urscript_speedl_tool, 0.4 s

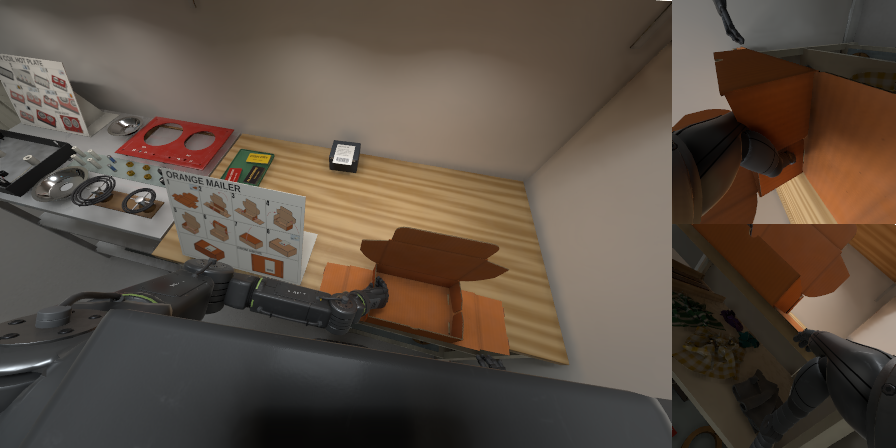R 395 753 -42, -1 90 44, -3 -44 90, 81, tips 13 -31 89, 18 110 90, 3 110 91, -11 111 88, -26 105 69. L 115 678 203, 11 62 78, -95 -17 27, 0, tips 13 -33 103, 18 -43 105, 3 -41 103, -11 -38 102, -23 -40 92. Base. Head 8 58. Camera 1566, 0 85 53, 100 0 0

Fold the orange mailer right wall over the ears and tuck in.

speedl(in_tool([-0.003, 0.060, -0.002, -0.02, -0.01, 0.01]), a=5) # right
rq_move(1) # right
set_thumb([0.000, 0.000, 0.000]) # right
set_index([0.000, 0.000, 0.000]) # right
set_middle([0.000, 0.000, 0.000]) # right
set_ring([0.000, 0.000, 0.000]) # right
set_little([0.000, 0.000, 0.000]) # right
speedl(in_tool([0.000, 0.000, 0.001, 0.00, 0.00, 0.00]), a=5) # left
rq_move(253) # left
set_thumb([0.000, 0.000, 0.000]) # left
set_index([0.000, 0.000, 0.000]) # left
set_middle([0.000, 0.000, 0.000]) # left
set_ring([0.000, 0.000, 0.000]) # left
set_little([0.000, 0.000, 0.000]) # left
set_base([0.000, 0.000, 0.000])
set_head([0.00, 0.00])
